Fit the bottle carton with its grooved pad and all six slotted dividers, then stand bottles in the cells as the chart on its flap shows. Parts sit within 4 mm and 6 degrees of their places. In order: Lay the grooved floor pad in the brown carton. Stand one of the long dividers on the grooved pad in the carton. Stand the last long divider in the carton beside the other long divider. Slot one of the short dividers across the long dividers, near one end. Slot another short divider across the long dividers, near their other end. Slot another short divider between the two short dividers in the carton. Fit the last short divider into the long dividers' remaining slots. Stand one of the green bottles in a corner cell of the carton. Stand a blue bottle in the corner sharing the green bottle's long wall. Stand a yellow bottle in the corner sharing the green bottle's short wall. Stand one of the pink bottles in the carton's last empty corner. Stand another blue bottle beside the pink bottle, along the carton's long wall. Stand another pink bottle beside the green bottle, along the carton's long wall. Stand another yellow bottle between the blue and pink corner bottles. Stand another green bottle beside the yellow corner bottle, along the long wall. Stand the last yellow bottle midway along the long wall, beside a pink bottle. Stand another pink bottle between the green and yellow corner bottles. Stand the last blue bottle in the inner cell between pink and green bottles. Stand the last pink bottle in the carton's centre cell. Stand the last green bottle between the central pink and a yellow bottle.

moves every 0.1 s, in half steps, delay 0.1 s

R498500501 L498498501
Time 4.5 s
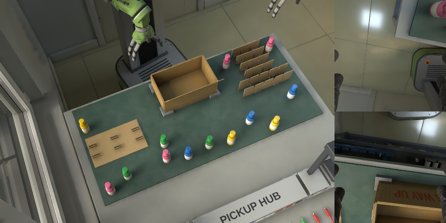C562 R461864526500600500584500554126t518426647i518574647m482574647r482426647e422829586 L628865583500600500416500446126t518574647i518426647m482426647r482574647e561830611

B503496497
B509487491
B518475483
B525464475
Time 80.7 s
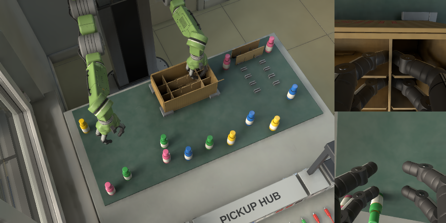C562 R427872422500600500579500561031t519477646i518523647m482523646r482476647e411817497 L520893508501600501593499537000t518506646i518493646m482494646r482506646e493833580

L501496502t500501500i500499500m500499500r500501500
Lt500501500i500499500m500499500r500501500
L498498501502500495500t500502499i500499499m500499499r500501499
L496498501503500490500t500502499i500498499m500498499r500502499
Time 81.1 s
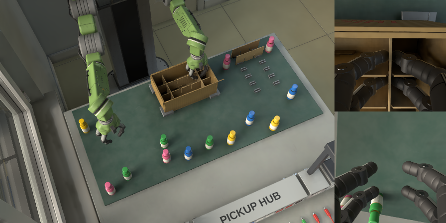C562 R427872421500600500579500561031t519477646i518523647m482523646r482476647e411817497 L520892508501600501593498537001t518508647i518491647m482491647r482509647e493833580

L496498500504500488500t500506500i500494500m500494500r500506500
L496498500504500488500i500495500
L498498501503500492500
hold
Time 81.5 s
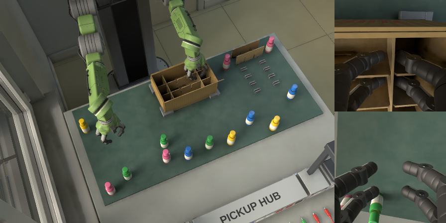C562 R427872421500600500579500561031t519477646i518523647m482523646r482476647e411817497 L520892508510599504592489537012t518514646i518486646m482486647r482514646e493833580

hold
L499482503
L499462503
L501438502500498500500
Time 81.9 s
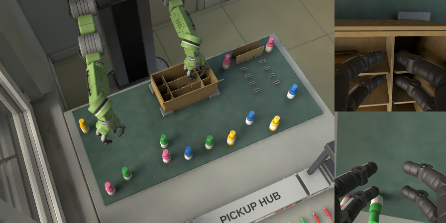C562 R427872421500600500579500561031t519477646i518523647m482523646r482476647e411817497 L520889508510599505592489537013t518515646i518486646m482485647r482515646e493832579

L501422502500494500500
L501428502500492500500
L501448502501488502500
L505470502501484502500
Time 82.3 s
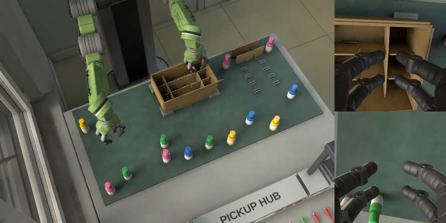C562 R427872422500600500579500561031t519477646i518523647m482523646r482476647e411817497 L520875508510599505590489541013t518515646i518486646m482485647r482515646e493828578

L510484503501482502500
L514490503501478502500
L519492505498474501500
L524494506498470501500
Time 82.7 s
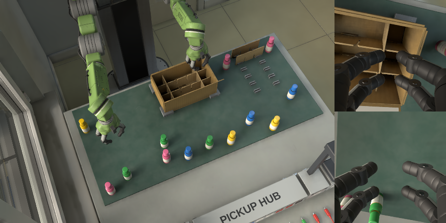C562 R427872421500600500579500561031t519477646i518523647m482523646r482476647e411817497 L522871508508600506583490555013t518515646i518486646m482485647r482515646e494826576

L525494507499466503500
L526496507498464501500
L528498506498464501500
L529500508498466501500
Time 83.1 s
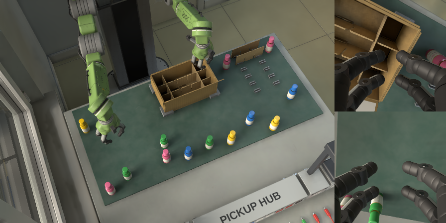C562 R427872422500600500579500561031t519477646i518523647m482523646r482476647e411817497 L528870509505600506566492575013t518515646i518486646m482485647r482515646e496826575

L532500509496466501500
L532502511496464501500
L533502513498464501500
L539502517498466501500
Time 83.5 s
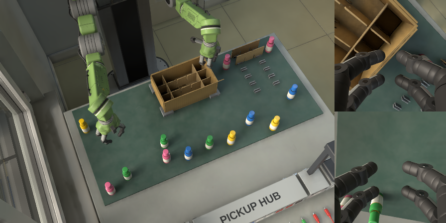C562 R427872421500600500579500561031t519477646i518523647m482523646r482476647e411817497 L535871511502600505544494590013t518515646i518486646m482485647r482515646e498827574

L545502521498466501500
L552504527497464499500
L558506533497464499500
L568510541497466499500
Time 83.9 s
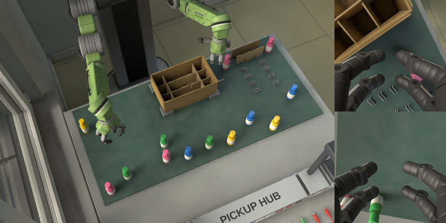C562 R427872421500600500579500561031t519477646i518523647m482523646r482476647e411817497 L545872516500600504518496598013t518515646i518486646m482485647r482515646e500829573

L575514547497466499500
L580518550497464499500
L581522547497464499500
L579528541499466498500
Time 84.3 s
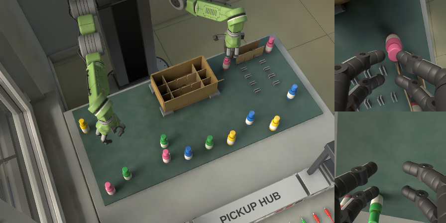C562 R427872422500600500579500561031t519477646i518523647m482523646r482476647e411817497 L562876526499600502491498600013t518515646i518486646m482485647r482515646e505831574

L575532537499468498500
L564530530499470498500
L551524525499476496500
L535516516499484496500
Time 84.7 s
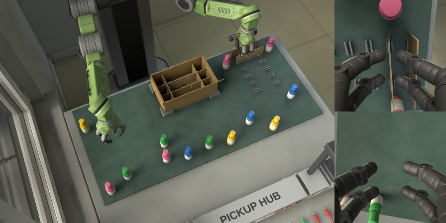C562 R427872421500600500579500561031t519477646i518523647m482523646r482476647e411817497 L577882533499600501468499595013t518515646i518486646m482485647r482515646e512833572

L519510510499490498500
L507504506
hold
hold
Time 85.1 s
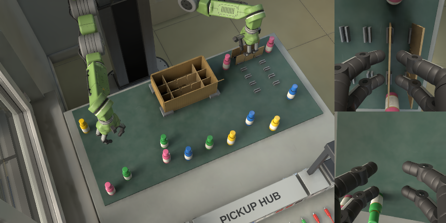C562 R427872422500600500579500561031t519477646i518523647m482523646r482476647e411817497 L581885535500600500461500592013t518515646i518486646m482485647r482515646e515833572

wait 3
L498498501
hold
hold
L498510501
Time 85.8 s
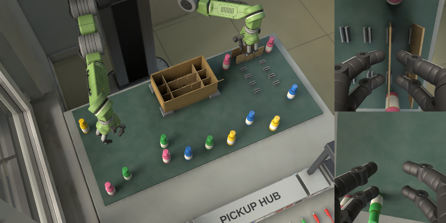C562 R427872422500600500579500561031t519477646i518523647m482523646r482476647e411817497 L581885535500600500462500592013t518515646i518486646m482485647r482515646e515833572

L498524501498500501500
L498534501
L498536501
L498530501
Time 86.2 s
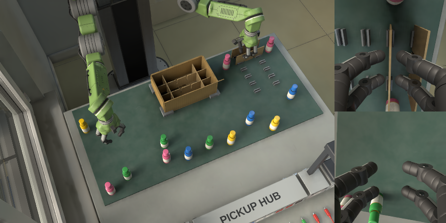C562 R427872422500600500579500561031t519477646i518523647m482523646r482476647e411817497 L581891535499600500462500592013t518515646i518486646m482485647r482515646e514834573

L499518503
L499508503
hold
hold
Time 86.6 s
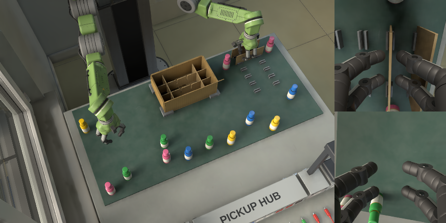C562 R427872422500600500579500561031t519477646i518523647m482523646r482476647e411817497 L581894535500600500462500592013t518515646i518486646m482485647r482515646e514835573

hold
Lt500495500i500504500m500506499r500495500
hold
Lt500495500i500504500m500505500
Lt500495500i500504500m500504500r500495500
Lt500496500i500504500m500504500r500495500
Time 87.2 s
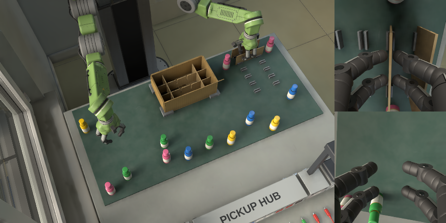C562 R427872422500600500579500561031t519477646i518523647m482523646r482476647e411817497 L581894535500600500462500592005t518510646i518489646m482490646r482510646e514835573

Lt500495500i500504500m500505500r500495500
Lt500496498i500506497m500506497r500494497
Lt500487493i500519490m500519490r500482490
Lt500479487i500530481m500531480r500471481
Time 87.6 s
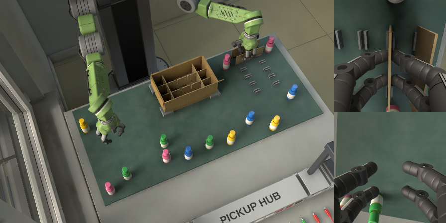C562 R427872422500600500579500561031t519477646i518523647m482523646r482476647e411817497 L581894535500600500462500592000t518507647i518492646m482492647r482507647e514835573

Lt500477486i500532479m500533478r500468479
L498500501
Li500531480
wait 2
L499488503
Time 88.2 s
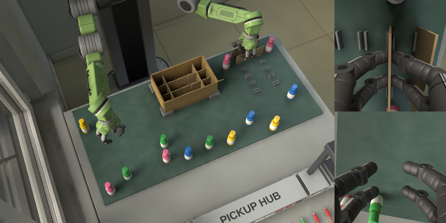C562 R427872422500600500579500561031t519477646i518523647m482523646r482476647e411817497 L581895535500600500462500592000t518505646i518493645m482493646r482506645e514835573

L499474503
L499452503500504500500
L498430501500508500500
L496412500500514500500
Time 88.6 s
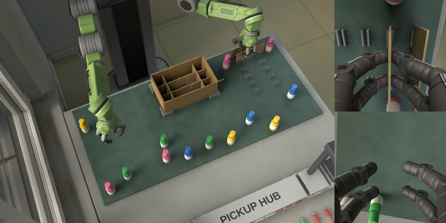C562 R427872422500600500579500561031t519477646i518523647m482523646r482476647e411817497 L581887535500600500464500593000t518505646i518493645m482493646r482506645e514834573

L490404496500522500500
L472410483500530500500
L449420471501534502500
L433436462503536501500
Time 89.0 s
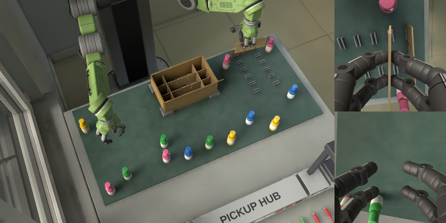C562 R427872422500600500579500561031t519477646i518523647m482523646r482476647e411817497 L577868532500600499481501598000t518505646i518493645m482493646r482506645e514829572

L424448455502536499500
L416458452501536502500
L411468452501534502500
L410482452499532503500
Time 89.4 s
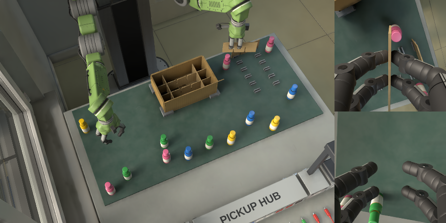C562 R427872421500600500579500561031t519477646i518523647m482523646r482476647e411817497 L560857522501600500508500600000t518505646i518493645m482493646r482506645e508822571

L408496453499530503500
L407506456501526502500
L406514458501524502500
L403514463499526503500
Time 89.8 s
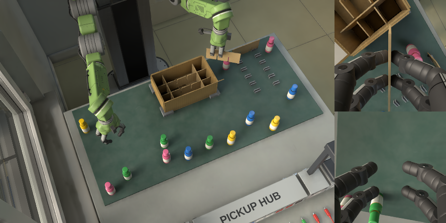C562 R427872422500600500579500561031t519477646i518523647m482523646r482476647e411817497 L540856511500600500529499596000t518505646i518493645m482493646r482506645e501821571

L401512469499528503500
L400510471498530501500
L400508476498530501500
L399506478501530502500
